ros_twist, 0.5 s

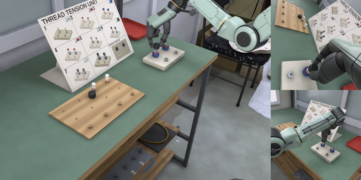R 673 2 92, 0 0 -100, 57 82 0, 12, tips 19 35 150, 20 78 151, 8 54 84, -13 51 75. Camera 4 1029 721, 48 -64 -59, -77 -63 6

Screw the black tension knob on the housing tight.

twist: {linear: {x: 0.000, y: 0.000, z: 0.000}, angular: {x: 0.00, y: 0.00, z: 0.00}}
gripper: {position: 0.010}
thumb: {thumb_x: -0.036, thumb_y: 0.007, thumb_z: 0.000}
index: {index_x: 0.034, index_y: -0.008, index_z: 0.001}
middle: {middle_x: 0.000, middle_y: 0.000, middle_z: 0.000}
ring: {ring_x: 0.000, ring_y: 0.000, ring_z: 0.000}
